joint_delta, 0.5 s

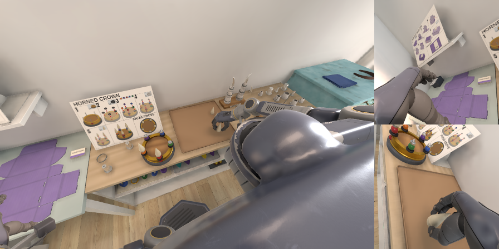R joints 106 88 -121 92 127 -37 -69, 331 -462 102, 0 0 -100, 87 49 0, 20, tips 15 29 124, 24 64 125, 6 63 125, -10 40 60, -21 40 54. L joints -81 29 127 141 22 -66 -44, 400 329 264, 54 17 -82, -79 -24 -57, 96, tips 15 12 123, 21 -106 124, 4 -106 125, -13 -107 122, -28 -104 102. Torso joints 622. Base. Head -37 52. Camera 91 -47 697, 50 -37 -78, -60 -80 0

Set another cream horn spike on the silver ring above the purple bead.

R400501541504497415449485t502515496i499492498m500493497r499501497l500502498 L502498497501499498503500
